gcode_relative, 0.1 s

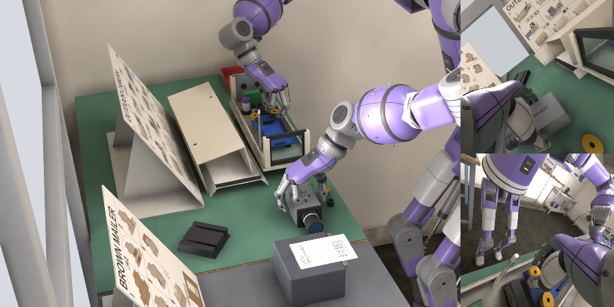R 455 -138 38, 0 0 -100, -59 81 0, 23, tips 17 28 125, 23 65 125, 6 66 125, -11 43 56. L 493 211 -6, 0 2 -100, -100 3 0, 71, tips 15 -4 125, 24 -89 126, 6 -90 125, -10 -40 66. Base. Camera 908 1471 959, -17 -83 -53, -97 24 -6

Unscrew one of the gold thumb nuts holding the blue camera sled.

T1 G91 G1 X0.0 Y0.0 Z0.0 A0.0 B0.0 C-11.4 S27.5
T1 M100 (thumb) 0.0 -1.1 0.0
T2 G91 G1 X0.0 Y0.0 Z0.0 A0.0 B0.0 C0.0 S70.5
